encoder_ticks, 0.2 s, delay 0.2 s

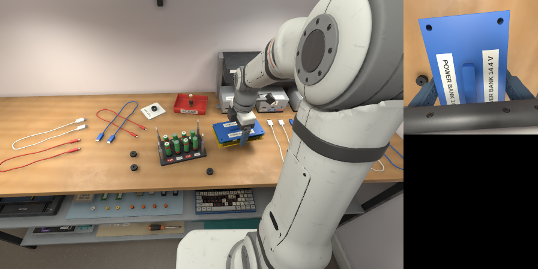R joints -1 9 121 0 49 78, 469 9 74, 1 0 -100, -97 -24 -1, 90. Torso joints 372. Base. Camera 3 149 582, 67 -1 -74, -1 -100 0
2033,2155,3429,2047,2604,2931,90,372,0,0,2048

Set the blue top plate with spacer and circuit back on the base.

1949,2095,3364,2047,2730,3016,82,372,0,0,2048
